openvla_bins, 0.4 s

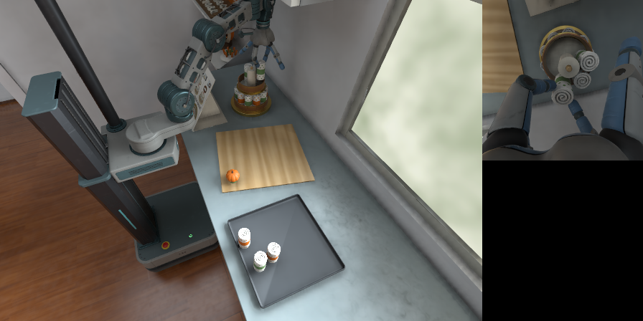R 97 -481 1162, 2 63 78, 62 -62 48, 39, tips 0 -29 157, 121 0 141, 0 29 157, -118 0 143. Base. Camera 1683, -2 -63 -78

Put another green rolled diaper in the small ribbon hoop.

127 145 151 128 128 128 56 128 128 128 128 128 128 128 128 128 128 128 128 128 128 128
